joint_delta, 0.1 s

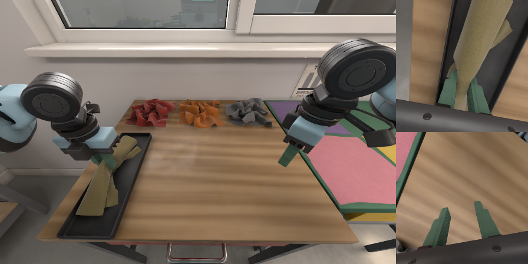R joints 144 52 -92 117 105 -95 22, 463 -228 874, 0 1 -100, -70 72 1, 39. L joints 131 56 -86 118 96 -96 -118, 472 255 824, 0 1 -100, 0 -100 -1, 17. Torso joints 243. Base. Head 0 42. Camera 247 0 1149, 74 0 -67, 0 -100 0

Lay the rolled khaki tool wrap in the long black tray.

R500499500500500500500500 L496486491502484492512491
